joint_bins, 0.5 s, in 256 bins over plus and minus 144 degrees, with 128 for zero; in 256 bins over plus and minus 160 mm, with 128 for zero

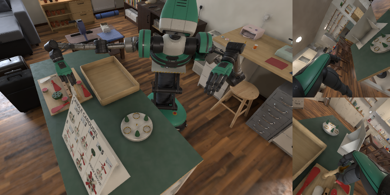R joints 28 83 20 60 102 -102 -65, 412 -632 174, 0 0 -100, 76 66 0, 21, tips 15 29 125, 24 65 126, 6 65 125, -10 40 67, -22 39 60. L joints 78 38 -20 114 63 -90 0, 557 149 309, 42 -6 -90, -65 67 -35, 96, tips 15 12 123, 21 -106 124, 4 -106 125, -13 -107 122, -28 -104 102. Torso joints 154. Base. Camera 1109 -154 834, -67 -2 -74, -5 100 2

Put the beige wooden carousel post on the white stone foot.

128 128 128 128 128 128 128 0 127 132 128 128 123 128 128 122 128 128 128 128 128 128 128 128 128 128 128 128 128 128 255 128 128 128 128 128 128 128 128 128 128 128 128 128 128 128 128 128 128 128
